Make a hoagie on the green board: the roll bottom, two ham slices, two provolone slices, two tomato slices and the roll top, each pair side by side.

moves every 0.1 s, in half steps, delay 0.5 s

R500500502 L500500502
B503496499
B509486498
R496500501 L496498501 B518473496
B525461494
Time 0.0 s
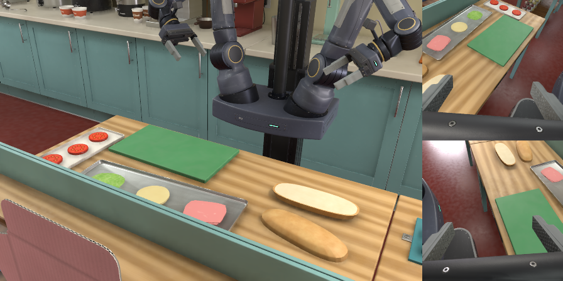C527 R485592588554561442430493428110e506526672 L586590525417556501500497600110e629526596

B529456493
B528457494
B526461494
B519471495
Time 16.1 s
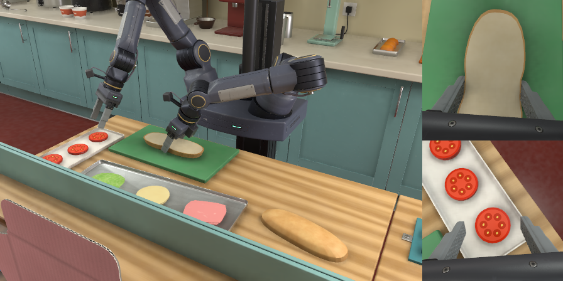C527 R402645566458587475449500586077e440536632 L469655543458587526552500586076e568583515

L502486500
L502470500
L500448500
L501434496500496500460
L508442474498484500460
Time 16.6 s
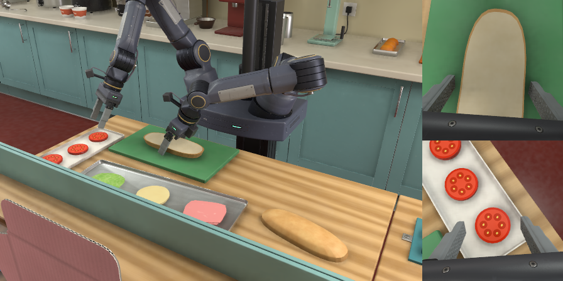C527 R402645566458587475449500586077e440536632 L469655543458587526552500586104e568583515

L513462453498472500460
L515482443500468502500
R502498500 L517496441500466502500
L518502436498464502500
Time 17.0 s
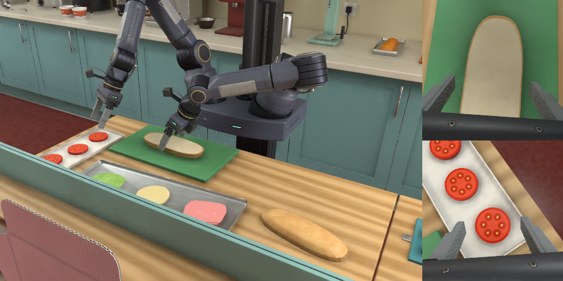C527 R402645566458587475449500586077e440536632 L469647543458587525551500586104e569578517

L520502436498464500500
L518500438500464500460
L518500436498464500465
L518502438498464500500
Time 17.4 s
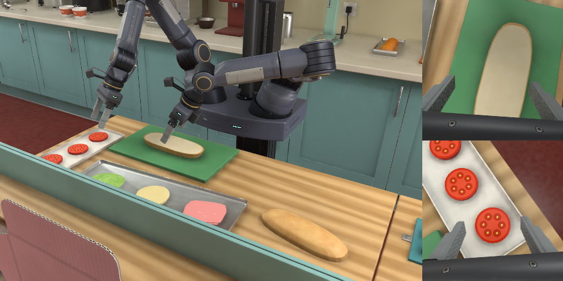C527 R402645566458587475449500586077e440536632 L471640534455587518536500593104e574573519

L520502438498464500500
L520502438498464500500
L519500440498464500500
L518500438498464502500
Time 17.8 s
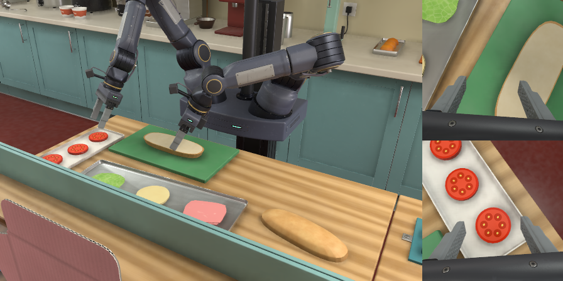C527 R402645566458587475449500586077e440536632 L475641519451587503507501600064e580568522

L520500438500464502500e498496502
L522500438500464500500
L522502438498464500500
L521500440498466500500
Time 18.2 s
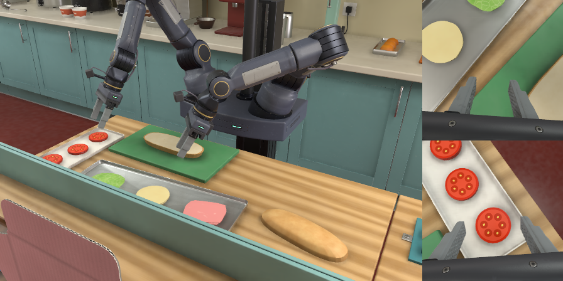C527 R402645566458587475449500586077e440536632 L479642507452587490483502599045e581565524

L520500438498464500500
L520502438498464500500
L523502440498464500500
L523500440498464500500
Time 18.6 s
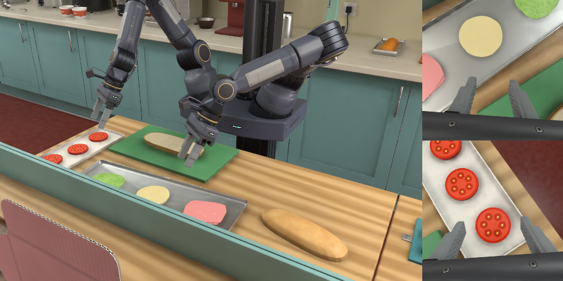C527 R402645566458587475449500586077e440536632 L484642491456587476455501589045e580562525

L523500442498466500500
L520500448500468500500
L517500457500474502500
L513500468498480500500
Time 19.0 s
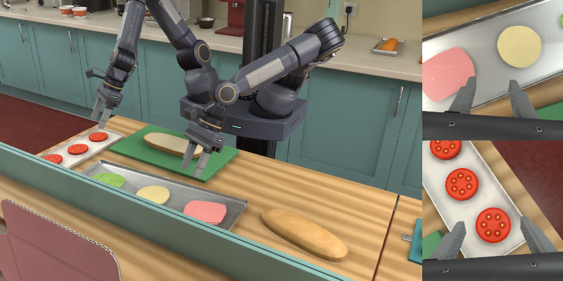C527 R402645566458587475449500586077e440536632 L488643480463586466435502576045e577561525

L511500478498484500500
L506498489
hold
L502498500
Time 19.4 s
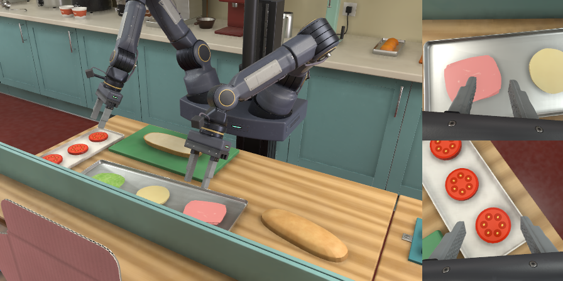C527 R402645566458587475449500586077e440536632 L493643466473586457417502555045e573562524

hold
L498500502
L494506503
L490516504
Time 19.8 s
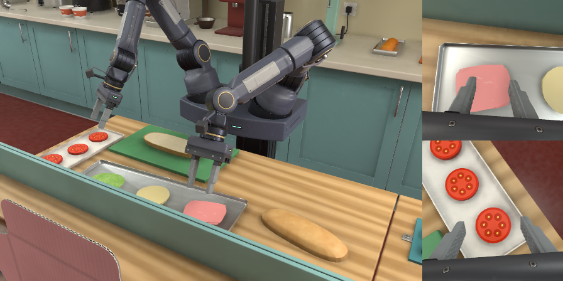C527 R402645566458587475449500586077e440536632 L494643461477586454412502547045e571563524

L481534507
L473548508
L477548506
L487540504
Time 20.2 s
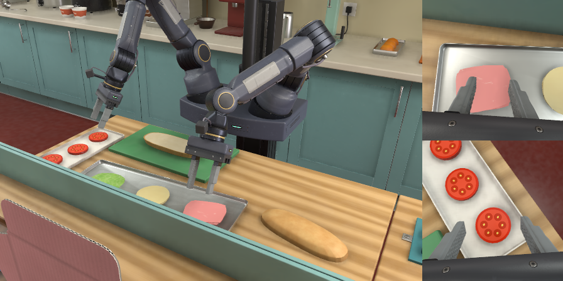C527 R402645566458587475449500586077e440536632 L494644461477586454412502548045e571563524

L495530505
L502518502
L502508502
hold
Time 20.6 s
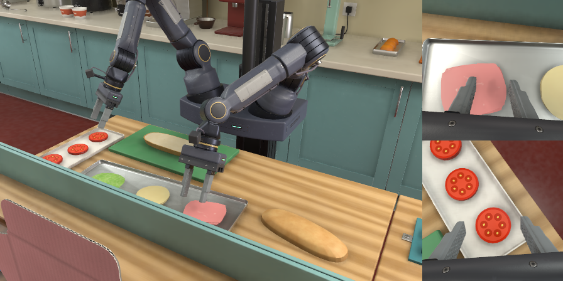C527 R402645566458587476449500586077e440536632 L489653462477586454412502548045e565568522

L502504502
L502504502502500500461
hold
hold
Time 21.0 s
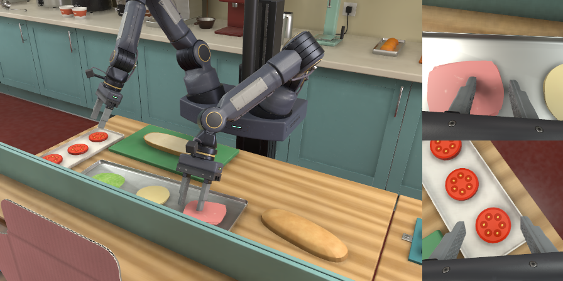C527 R402645566458587475449500586077e440536632 L488657463477585453412502548045e564570521

hold
hold
hold
hold
L499504504
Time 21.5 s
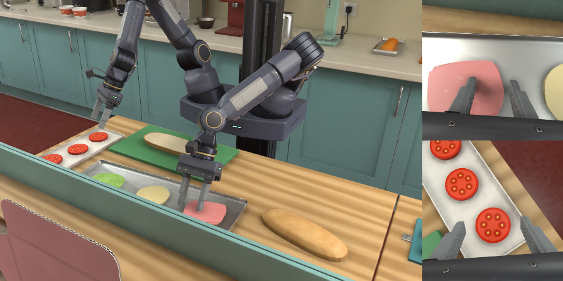C527 R402645566458587475449500586077e440536632 L488657463477586454412502548045e564570521

L499502504
L503492504
L504478501
L505450503
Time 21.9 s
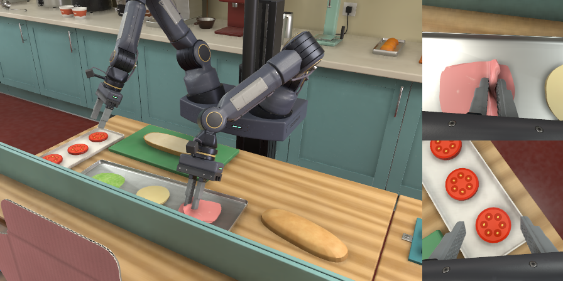C527 R402645566458587475449500586077e440536632 L489657462477586453412503547004e564570521

L504428510
L494420523
L485426531
L484444527
L491466518
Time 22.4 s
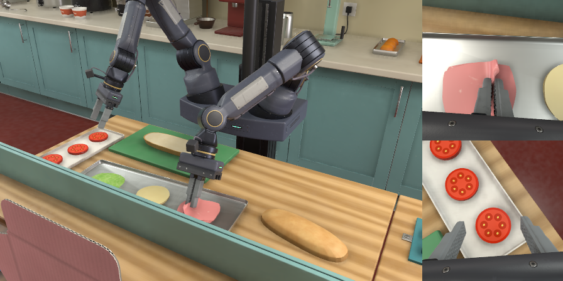C527 R402645566458587476449500586077e440536632 L489654462477586454412502548004e565567522

L498484511
hold
L500498502
hold
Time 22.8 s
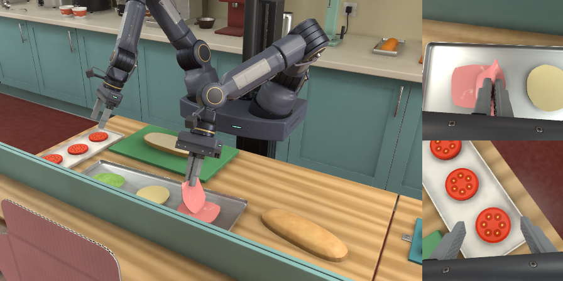C527 R402645566458587475449500586077e440536632 L487639467477586454412502548004e567560526

hold
hold
hold
L504496513
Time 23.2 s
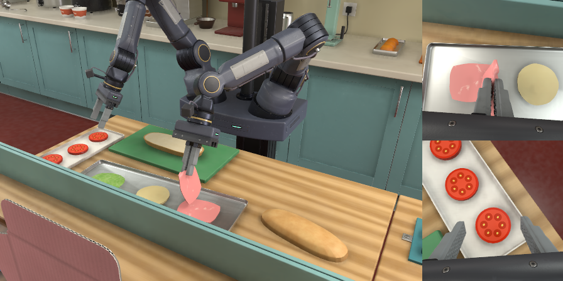C527 R402645566458587475449500586077e440536632 L486636469477586454412502548004e567559527

L509494529500504500500
L513492553500508500500
L518490576500512500500
L521486594502514500500
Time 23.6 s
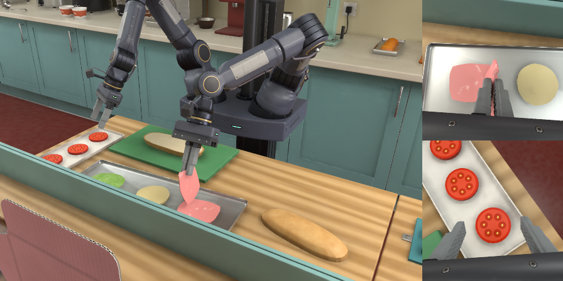C527 R402645566458587475449500586077e440536632 L486636469477586454412502548004e567559527

L525486601502516500500
L525488605502518502500
L525488605502516502500e537466539
L523486604502516500500
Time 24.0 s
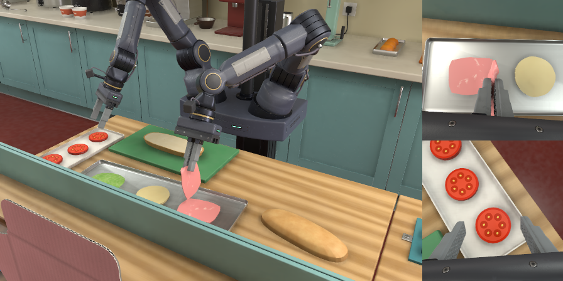C527 R402645566458587476449500586077e440536632 L488635477475586455414502551004e571553531

L519490604502516500500
L506502596502514500500
L488516589502510500500
L469528570502506500500
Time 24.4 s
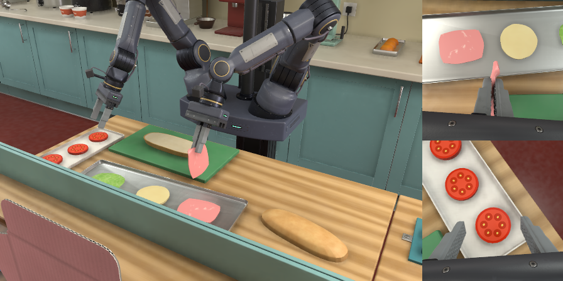C527 R402645566458587475449500586077e440536632 L492632498469586459421501561004e579544540

L458538553
L454540542
L454538540
L457532537
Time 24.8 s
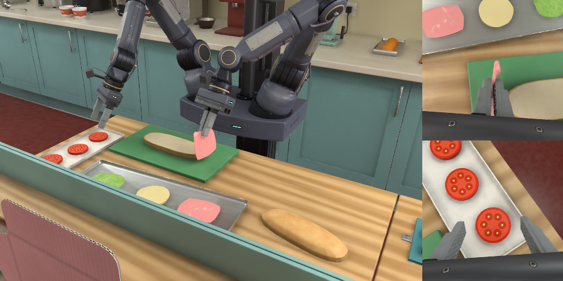C527 R402645566458587475449500586077e440536632 L495631519465586463428500569004e580539546

L464524530
L474518525e461520486
L483512517500500500540
L489506510500500500540
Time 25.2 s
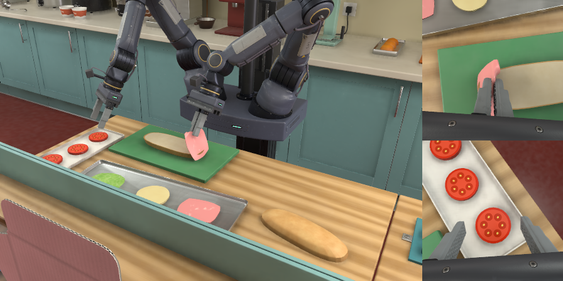C527 R402645566458587476449500586077e440536632 L487638529465587464429500570004e570542542

L499502504500500500540
L502498502500500500540
L502498500500500500540
L502498500500500500537
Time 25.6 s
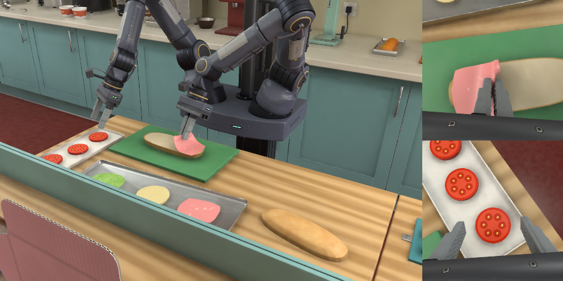C527 R402645566458587475449500586077e440536632 L478645536465587464429500570004e557547538

hold
L502498502
hold
hold
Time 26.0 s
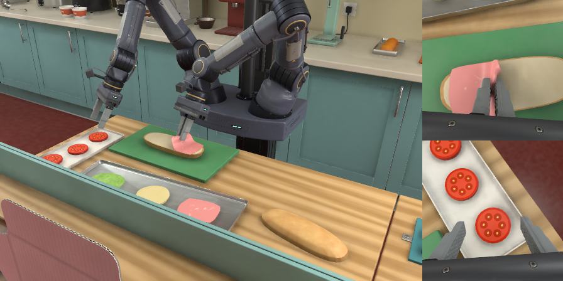C527 R402645566458587475449500586077e440536632 L477645537465587464429500570021e557547538

hold
hold
hold
hold
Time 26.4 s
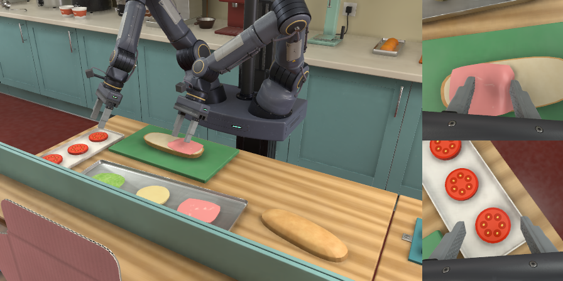C527 R402645566458587475449500586077e440536632 L477645537465587464429500570051e557547538

L502500500
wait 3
L502486502
L504472497500500502495
L507460479500498502500
L513460453500496500500
L518478426498492498500
L523498403498490500500
L525508395498488500500
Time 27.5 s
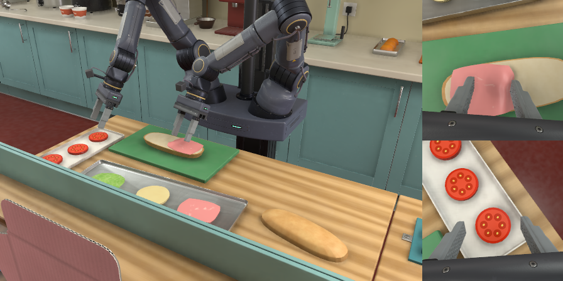C527 R402645566458587475449500586077e440536632 L477643537465587464429500570051e559546539

L525508393498488500500
L525508393498488498500
L525510395498488500500
L526508397498488500500
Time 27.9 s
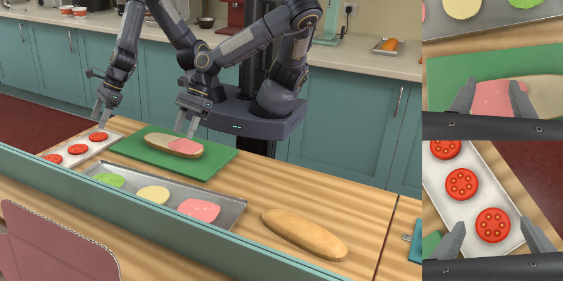C527 R402645566458587475449500586077e440536632 L480638525467587462426501567046e564545539

L526508399498488500500e511534470
L526508397498488500500
L524508399498490500500
L523506407498490498500
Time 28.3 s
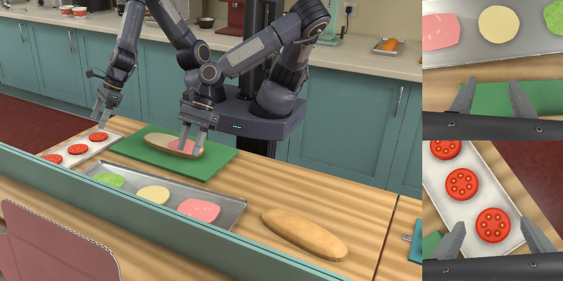C527 R402645566458587475449500586077e440536632 L486640498471586459420501559046e570550534

L521506418498490498500
L514504439498492500500
L510502462
L506498485
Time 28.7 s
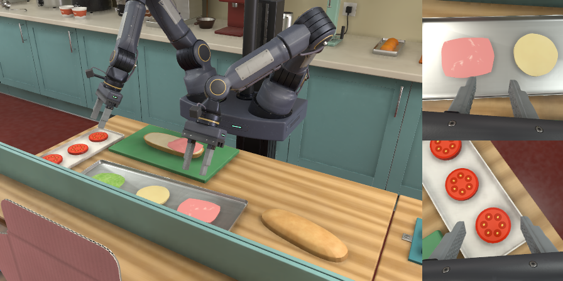C527 R402645566458587475449500586077e440536632 L491643476475586456415502552046e572557528

hold
L500498502
hold
hold
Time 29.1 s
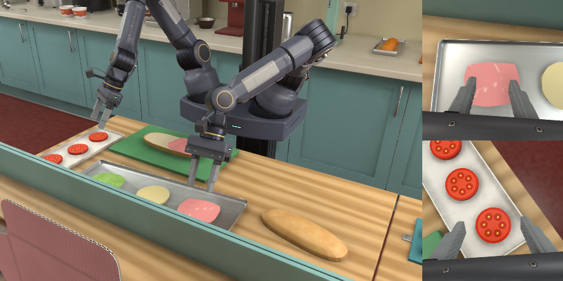C527 R402645566458587475449500586077e440536632 L495644462478586454412503548046e571563524

hold
L500498502
hold
L500498502
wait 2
L493506505
L481516509500502500500
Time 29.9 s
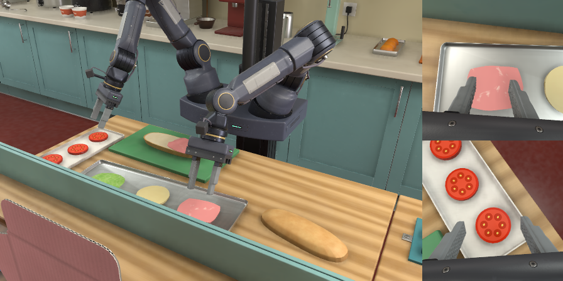C527 R402645566458587475449500586077e440536632 L495644461478586454412503548046e571563524

L466532516500504500500
L457544519500506500500
L462546516
L473540510498504500500
L487532506
L497522505
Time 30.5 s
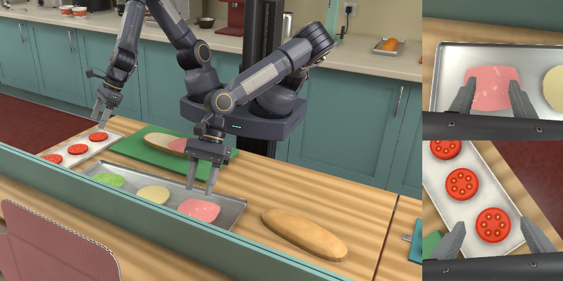C527 R402645566458587475449500586077e440536632 L492647462477586454413503549046e568565523

L502510502
hold
hold
L502504502502500500461
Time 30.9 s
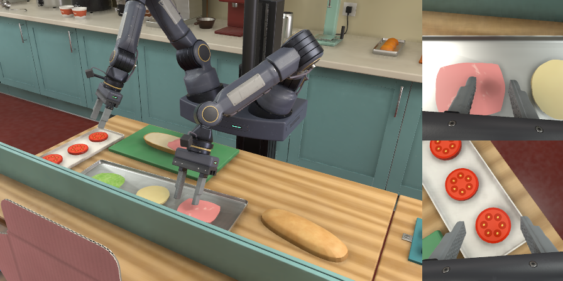C527 R402645566458587475449500586077e440536632 L484656465476586454414503552046e562570521

hold
hold
hold
hold
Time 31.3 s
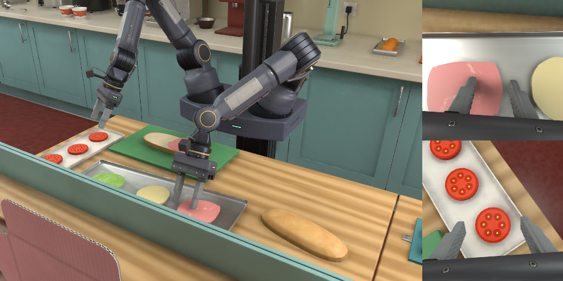C527 R402645566458587475449500586077e440536632 L484658465476585454414503552046e562570521

hold
L501506504502500502497
hold
L501504504
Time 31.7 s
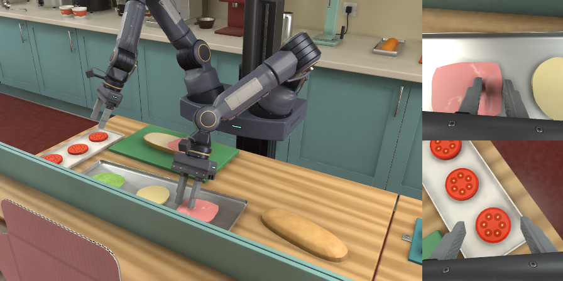C527 R402645566458587475449500586077e440536632 L484658465476585454414504552015e562570520

L503494504500500500508
L504478501
L505450503
L502428510
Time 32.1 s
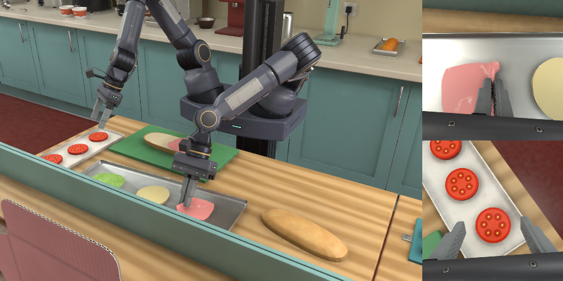C527 R402645566458587475449500586077e440536632 L484658465475585454414503552004e562570520

L489422522
L481426531
L482444527
L491464518
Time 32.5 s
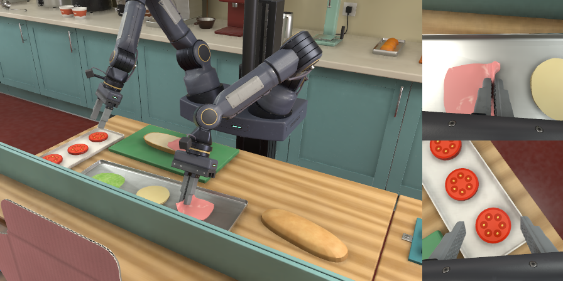C527 R402645566458587476449500586077e440536632 L485653465475585454414503552004e563568522

L495482509
hold
hold
hold
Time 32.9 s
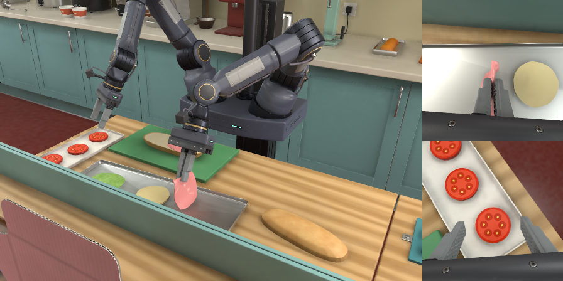C527 R402645566458587475449500586077e440536632 L482638470475585454414503552004e564561526

hold
hold
L502500500
hold
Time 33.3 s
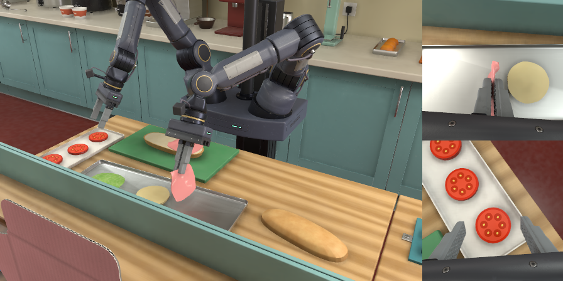C527 R402645566458587475449500586077e440536632 L481636471476586454414503552004e564560526

hold
hold
L502498502
hold
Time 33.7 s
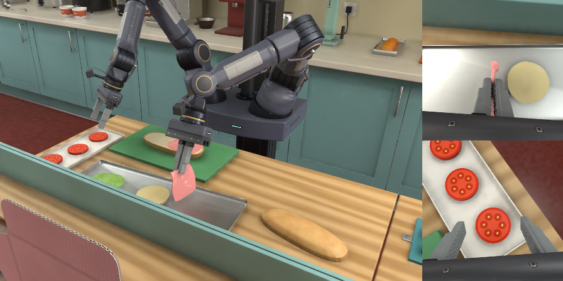C527 R402645566458587475449500586077e440536632 L481636471475585454414503552004e564560526

hold
L500496514
L499494531500502500500
L497492555502506500500
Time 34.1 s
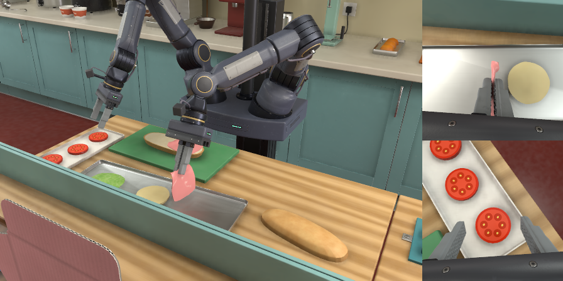C527 R402645566458587475449500586077e440536632 L481636471475586454414503552004e564560526

L494490578502508502500
L493488594500510502500
L494488600502512500500
L493488605502512500500
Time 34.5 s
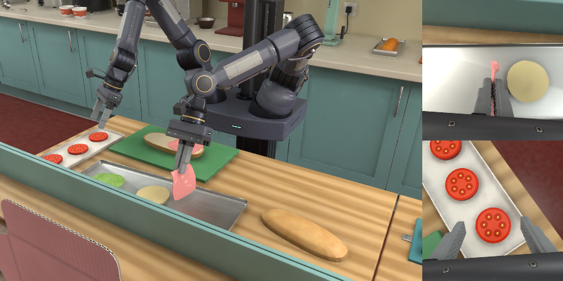C527 R402645566458587476449500586077e440536632 L481636474475585454415503552004e564558527

L493488605502512500500e504476524
L493488607502512502500e502478522
L493488607502512502500e498478523
L491488605502512500500
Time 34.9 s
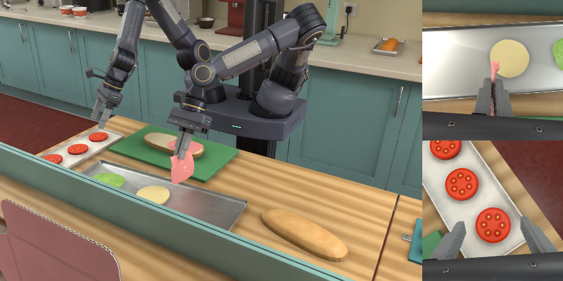C527 R402645566458587475449500586077e440536632 L479634490472585456418502557004e566553531

L488494603502510500500
L479504595502508500500
L471516582502506500500
L460530565500504500500
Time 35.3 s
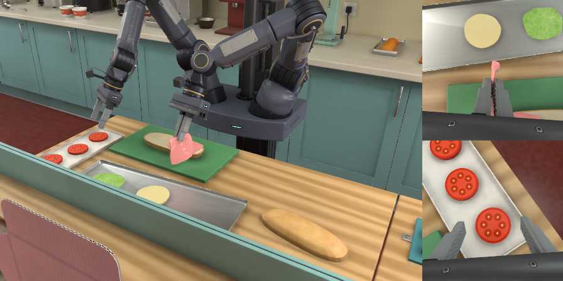C527 R402645566458587475449500586077e440536632 L477631515467586461424501565004e566545538

L457536549
L454538542
L455538538
L459532535
